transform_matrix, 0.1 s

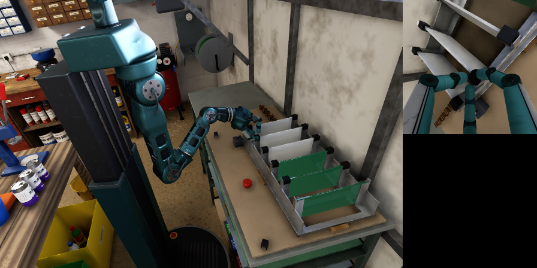R 440 188 152, 58 15 -80, -78 -19 -60, 21, tips 0 -14 148, 19 11 152, -18 10 152. Base. Camera 307 -666 766, -10 82 -57, 99 2 -14
matrix: 0.245 -0.776 0.581 0.440 -0.969 -0.194 0.149 0.188 -0.003 -0.600 -0.800 0.152; gripper: 0.021; thumb: 0.000 -0.014 0.148; index: 0.019 0.011 0.152; middle: -0.018 0.010 0.152
base: 0.000 0.000 0.000

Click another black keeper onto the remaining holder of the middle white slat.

matrix: 0.237 -0.786 0.572 0.436 -0.971 -0.179 0.155 0.192 -0.020 -0.592 -0.806 0.172; gripper: 0.026; thumb: 0.000 -0.018 0.149; index: 0.020 0.011 0.152; middle: -0.021 0.012 0.152
